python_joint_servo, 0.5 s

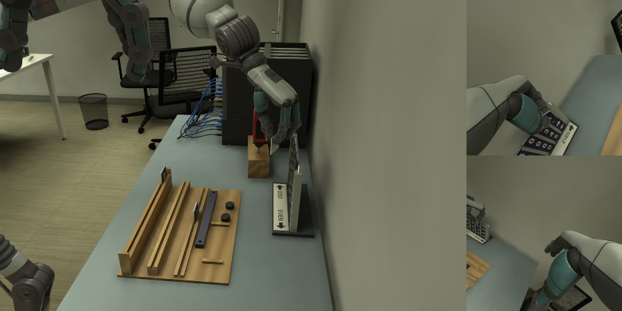R joints 16 124 23 119 102 -58 45, 605 -339 1339, 0 0 -100, 100 0 0, 119, tips 21 -14 152, 30 130 154, 6 130 155. L joints 132 37 -123 93 83 -34 34, 842 107 1049, 4 -1 -100, -87 48 -4, 0, tips 21 -47 153, 30 -68 154, 5 -67 154. Torso joints 489. Base. Camera 808 -720 1433, -7 88 -47, 100 8 0
right.servo_j([0.277, 2.166, 0.405, 2.078, 1.774, -1.006, 0.782])
right.gripper.move(0.119)
right.move_thumb(0.021, -0.014, 0.152)
right.move_index(0.030, 0.130, 0.154)
right.move_middle(0.006, 0.130, 0.155)
left.servo_j([2.298, 0.642, -2.148, 1.619, 1.447, -0.590, 0.601])
left.gripper.move(0.000)
left.move_thumb(0.021, -0.047, 0.153)
left.move_index(0.030, -0.068, 0.154)
left.move_middle(0.005, -0.067, 0.154)
torso.move(0.489)
base.move(0.000, 0.000, 0.000)

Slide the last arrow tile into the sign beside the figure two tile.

right.servo_j([0.273, 2.166, 0.404, 2.079, 1.772, -1.003, 0.784])
left.servo_j([2.251, 0.538, -2.118, 1.529, 1.196, -0.783, 1.121])
left.move_thumb(0.022, -0.059, 0.149)
left.move_index(0.030, -0.060, 0.152)
left.move_middle(0.006, -0.063, 0.152)
torso.move(0.490)
